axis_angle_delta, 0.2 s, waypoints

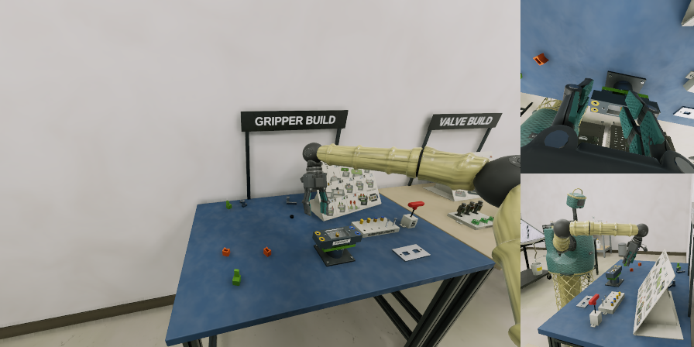R 724 -246 152, -42 -2 -91, 6 -100 -1, 56. Base. Camera 143 -3 560, 92 -3 -39, -3 -100 0

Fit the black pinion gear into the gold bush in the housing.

position: 4.9 3.5 -1.5; rotation: 0.01 -0.62 -0.79 0.8
base: 0.0 0.0 0.0
